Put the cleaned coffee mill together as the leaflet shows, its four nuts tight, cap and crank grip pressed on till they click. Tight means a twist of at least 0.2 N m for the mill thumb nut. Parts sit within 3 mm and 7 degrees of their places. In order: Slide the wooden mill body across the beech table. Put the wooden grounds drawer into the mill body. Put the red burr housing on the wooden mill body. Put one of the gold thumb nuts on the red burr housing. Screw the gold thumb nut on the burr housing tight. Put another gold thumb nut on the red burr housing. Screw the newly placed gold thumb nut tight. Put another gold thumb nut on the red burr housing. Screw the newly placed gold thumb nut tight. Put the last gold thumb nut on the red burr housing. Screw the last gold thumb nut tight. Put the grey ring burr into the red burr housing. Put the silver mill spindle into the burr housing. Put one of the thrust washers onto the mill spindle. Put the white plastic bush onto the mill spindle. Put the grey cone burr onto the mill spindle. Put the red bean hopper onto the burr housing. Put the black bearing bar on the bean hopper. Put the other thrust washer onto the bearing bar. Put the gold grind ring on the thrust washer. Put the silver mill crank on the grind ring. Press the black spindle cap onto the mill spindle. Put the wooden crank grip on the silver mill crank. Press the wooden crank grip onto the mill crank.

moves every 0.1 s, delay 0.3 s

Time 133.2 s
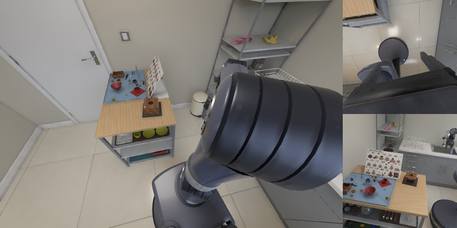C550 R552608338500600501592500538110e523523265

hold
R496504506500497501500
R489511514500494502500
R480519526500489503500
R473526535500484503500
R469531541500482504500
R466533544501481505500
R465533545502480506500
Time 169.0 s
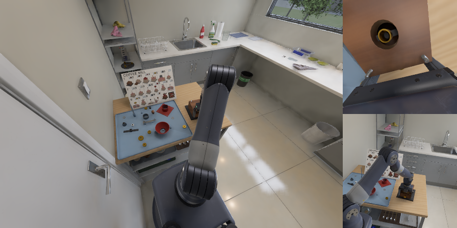C550 R559674394500600500597500524108e543556337

R481459505
R465471510
R451486513
R445496515
R443504515
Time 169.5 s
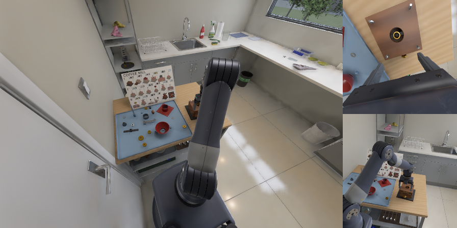C550 R551654397500600500597500524086e537547330

R445508515
R445512515
R445514515
R445516514
R447515514
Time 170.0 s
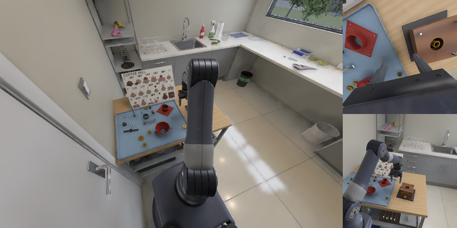C550 R520656405501600500597500524074e523552336

R451514513
R456513511
R469509508
R481505505
R492501502
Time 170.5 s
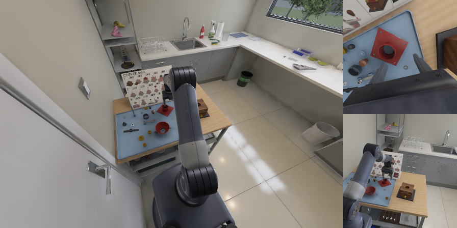C550 R492664413501600499597500524074e508563343

hold
hold
hold
hold
hold
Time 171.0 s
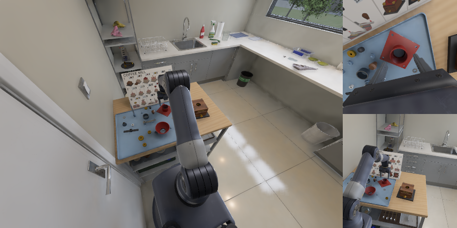C550 R487666414500600500597500524074e506566344

hold
hold
hold
hold
hold
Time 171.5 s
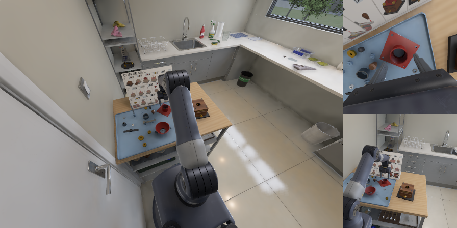C550 R487666414500600500597500524074e506566344

hold
hold
R499511500
R498523500
R499526500
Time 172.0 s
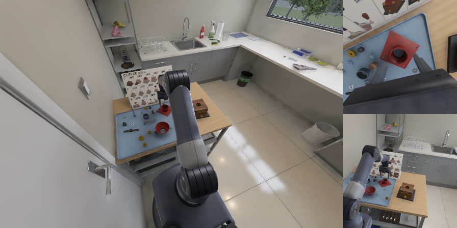C550 R487666414500600500597500524074e506566344

R500521499
R500516499
R500512499
R500506499
R501502499
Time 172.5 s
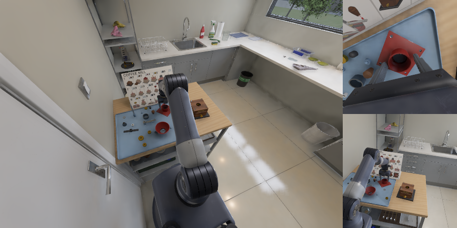C550 R486678415500600499597500524074e504572348

hold
R501499499501499500471
hold
R500499499500500500500
hold
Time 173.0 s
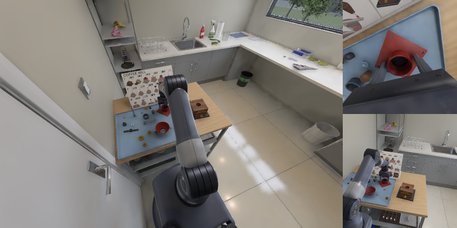C550 R487679415500600500597500524072e504573348

hold
hold
hold
hold
R503487500500499500500
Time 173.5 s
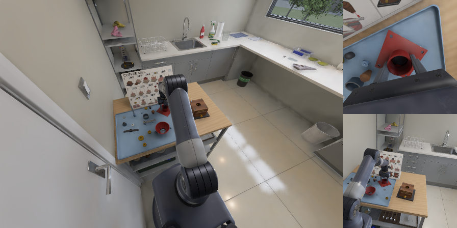C550 R486679415500600500597500524058e504573348

R509474501500496500500
R525464504500490500500
R540462506500485500500
R549461508500483500500
R552464508500482500500
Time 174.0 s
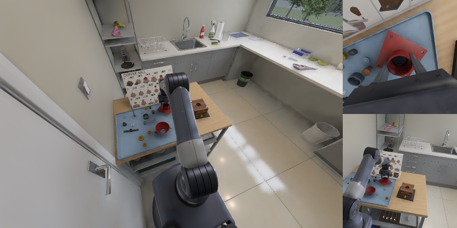C550 R492670415500600500595500532058e508568346

R556467508500481500500
R557471508500482500500
R559480509500482500500
R561490509500482499500
R559496508500483499500
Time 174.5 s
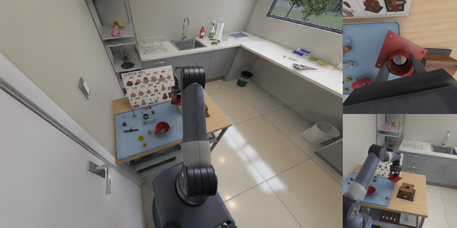C550 R520652420499600500578500562058e523560343

R553497507500484500500
R540498505500488500500
R526499503500493500500
R512499501
R503498499500499499500
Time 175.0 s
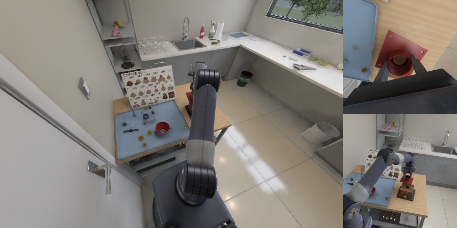C550 R549649425500600500556500583058e537566346

hold
hold
hold
hold
hold
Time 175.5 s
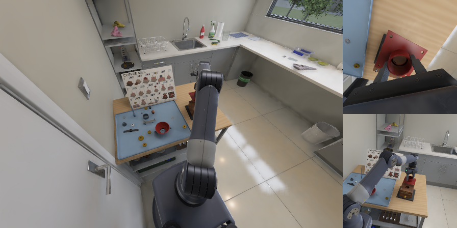C550 R553649426500600500554500584058e539567346

hold
hold
hold
hold
hold
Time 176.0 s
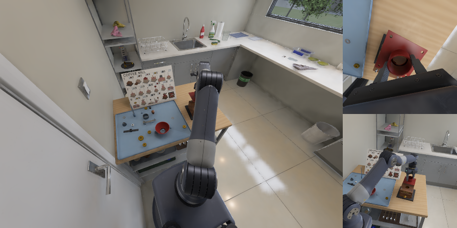C550 R553649426500600500554500584058e538567347

hold
hold
R500501489
R502503480
R503502475
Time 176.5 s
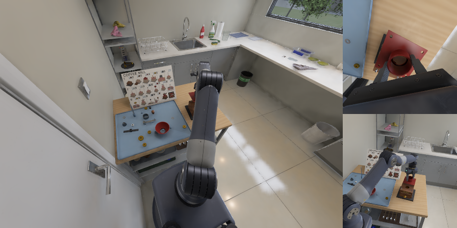C550 R553649426500600500554500584058e538567346

R503503475
R503507477
R502509482
R501509489
R500507496
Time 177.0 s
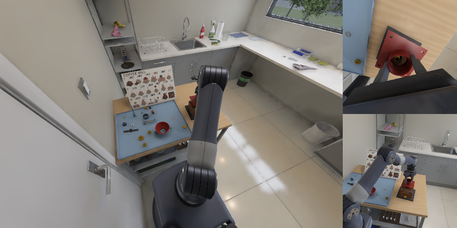C550 R554652414501600500554500584058e539558340

R500506499
R499508499
R500506499
R500506499
hold
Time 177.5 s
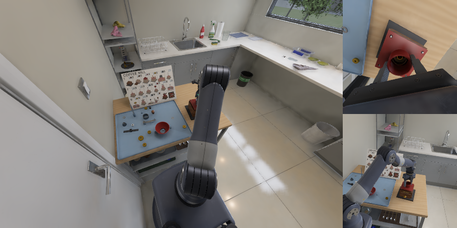C550 R554657412501600500554500584058e539558340

hold
hold
R499500499501500501512
hold
hold
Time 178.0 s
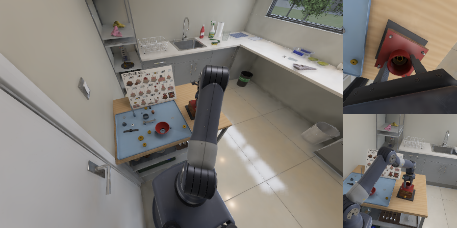C550 R554659412501600500554500584058e539559341

R500499499
R500497499
R500488499
R499477497
R493469489500495500500
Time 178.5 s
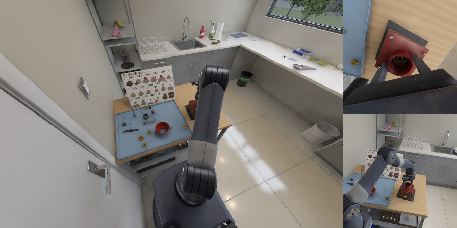C550 R554659412500600501554500584070e540559340

R485470478499489500472
R475481465500483500500
R469498456500480500500
R468512455500479500500
R469522456499478500500
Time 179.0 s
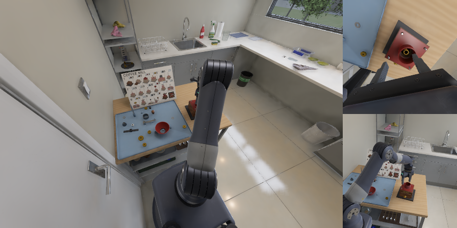C550 R548647402500600501540499592060e535547330

R471530458499477500500
R473534461500478501500
R476533464500480501500
R480528470499483500500
R484521477499487500500
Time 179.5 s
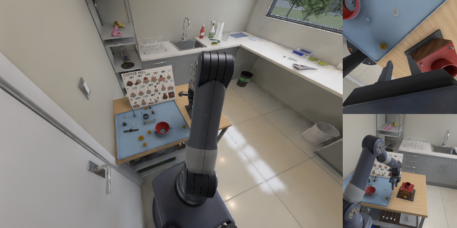C550 R532660379500600501500499600042e528540322

R490514485500491501500
R496507492
R499501497500499500500
R500499500
hold
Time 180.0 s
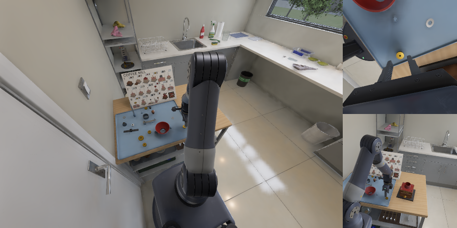C550 R525670368500600500478500598042e525541324

hold
hold
hold
R501500500
hold
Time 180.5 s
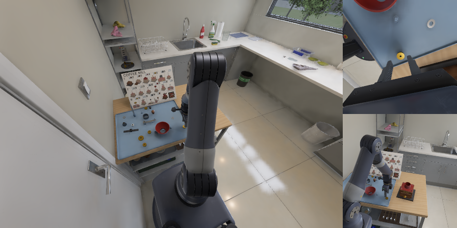C550 R524670369500600500478500598042e525541324

hold
hold
hold
hold
hold
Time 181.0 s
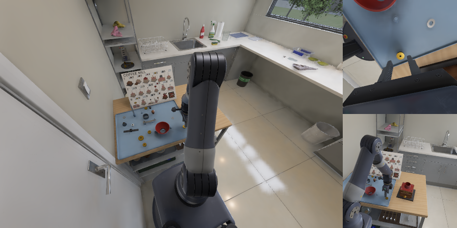C550 R525670369500600500478500598042e525541324

hold
hold
R500509500
R501518500
R501520500
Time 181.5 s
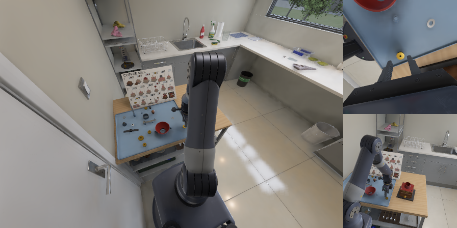C550 R525670369500600500478500598042e525541324

R501518500
R501515500
R501511499
R500505500
R500501499
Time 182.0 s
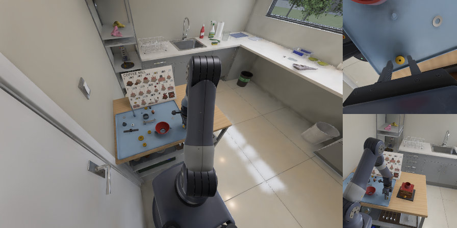C550 R525679369500600500478500598042e525546330

hold
R500500499500500500471
hold
hold
hold
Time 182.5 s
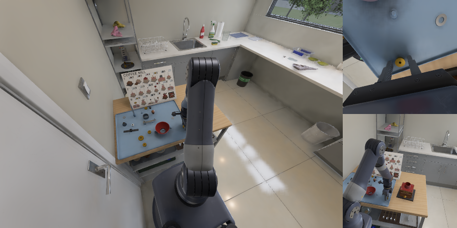C550 R525681369500600500478500598040e525548332

hold
hold
hold
hold
R502488502500499500500
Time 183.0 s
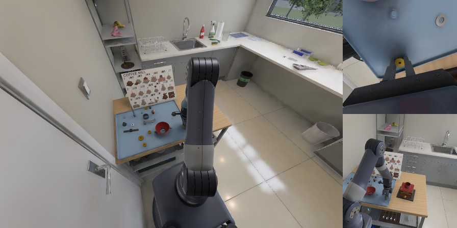C550 R525681369500600500478500598024e525548332

R505477506500498500500
R512469517500497500500
R519465527500496500500
R524461534500496500500
R525461536500496500500
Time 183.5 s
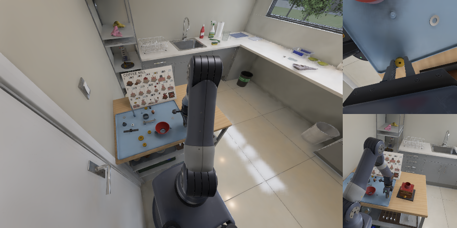C550 R527673373500600500475500597024e526544328

R525463536500495500500
R526464537500495500500
R528472540500496500500
R530481544500496500500
R531492546500495500500
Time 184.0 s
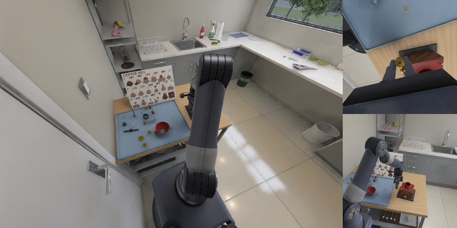C550 R540653393499600500467500594024e532544327

R531498546501495500500
R530500543501496500500
R527501538501497499500
R517506526501497499500
R509509514
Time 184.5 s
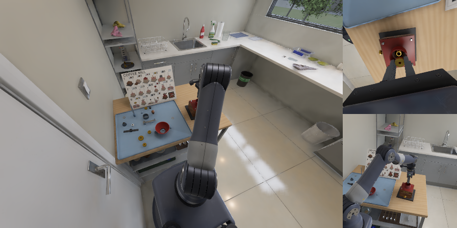C550 R557647418499600499459500591024e541560341

R504506505
hold
R500499499
hold
hold
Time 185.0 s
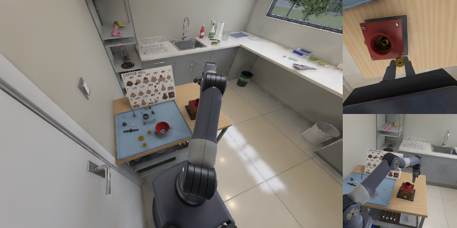C550 R562651426500600500456500590024e544570347

hold
hold
hold
hold
R500505499
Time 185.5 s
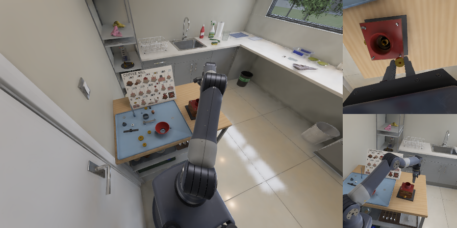C550 R562651426500600500456500590024e544570347

R500511499
R500512499
R500509499
R500504499
hold
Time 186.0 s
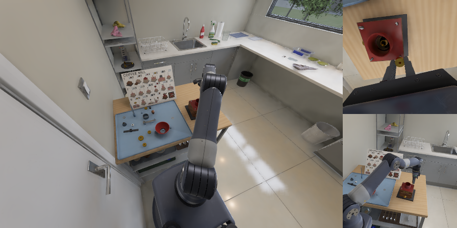C550 R562655426500600500456500590024e544572348

hold
hold
hold
hold
hold
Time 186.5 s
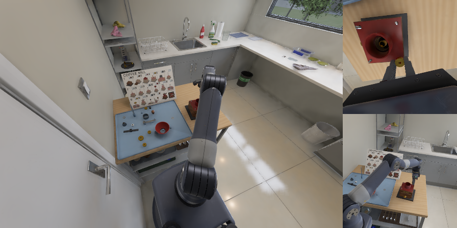C550 R562656426500600500456500590024e544572348

hold
R499501498
R499504498
R500504499
R500504499
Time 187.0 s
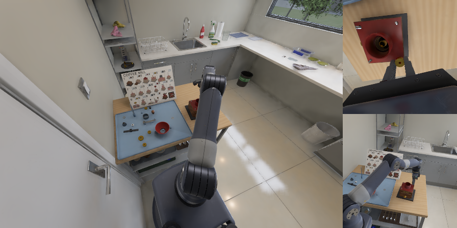C550 R562656426500600500456500590024e544572348

R500504499
R500503499
hold
hold
R500499499500522500500
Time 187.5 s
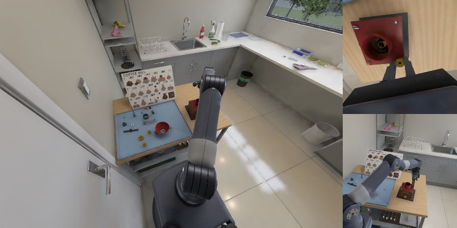C550 R562659426500600500456500590023e544573349

R500499499501544500500
R501499499501551500500
R501499498500552500500
R501499498500552499500
R501499498500552499500
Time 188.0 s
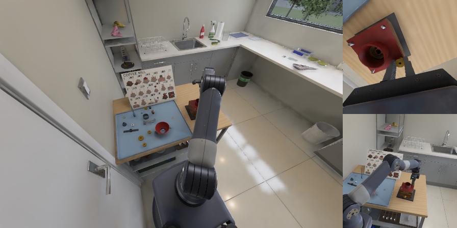C550 R562659426499600500507500600023e544573349

R500499497500553499500
R500499497500552500500
R500499497500552500500
R500499497499552500500
R500499497499552500500
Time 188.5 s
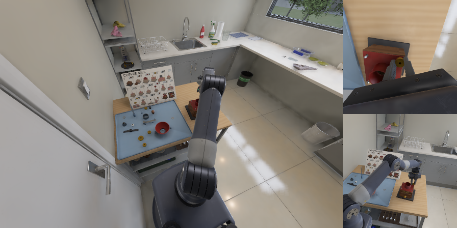C550 R562659426500600501588500548023e544573348

R499500497499553499500
R499500497499552499500
R499500497500553499500
R499500497500551500500
R498500497499553500500
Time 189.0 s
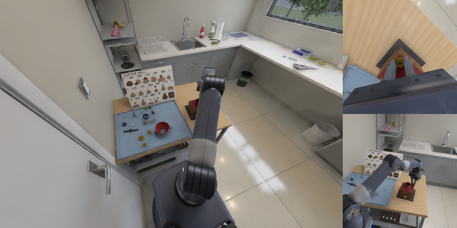C550 R563659426500600500587500451023e544574349

R498500497499552500500
R498500497500552500500
R498500497500552500500
R498500498499551500500
R498500498500551500500
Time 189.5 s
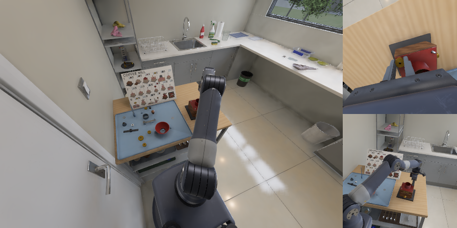C550 R563659426500600500517500401023e544574349

R498500498500552499500
R498500499500553499500
R498500499500553500500
R498500499500552500500
R498500499500546500510
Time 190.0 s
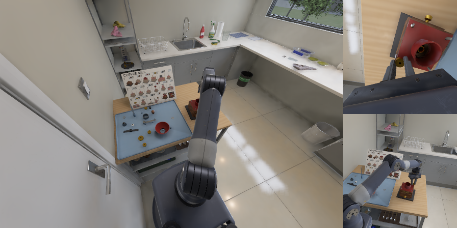C550 R563659426500600500420500440023e544574349

R499500499500507500500
R499500499500466500500
R499499499500448500500
R500499499500445501500
R500499499500445501500
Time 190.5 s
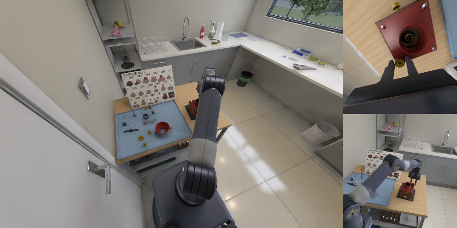C550 R562659426499600499405499469033e544574349

R500499499500446501500
R500498499500445500500
R500499499500446500500
R500499499500445501500
R500499499500445501500
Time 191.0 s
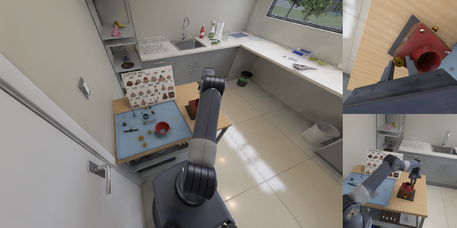C550 R562659426500600499478499402033e544574349

R500499499500445501500
R500499499500447500500
R500499499500446500500
R500499499500446501500
R500499499500446501500
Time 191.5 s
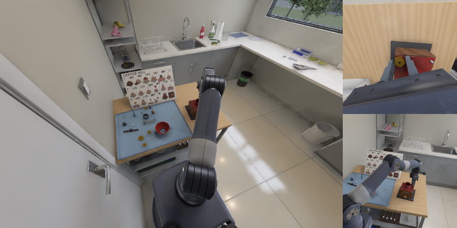C550 R562659426500600500574500432033e544573349

R500499499500446500500
R500499499500445500500
R500499499500445500500
R500499499500445501500
R500499499500445501500
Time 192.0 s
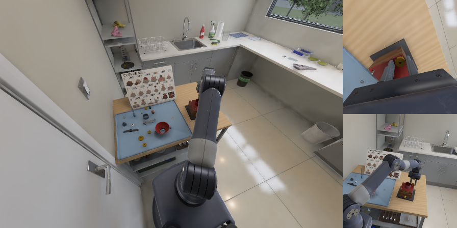C550 R562659426500600500596500528033e544573349

R500500499500446500500
R500499499500446500500
R499499499500445500500
R500499498500446501500
R500499498500446501500
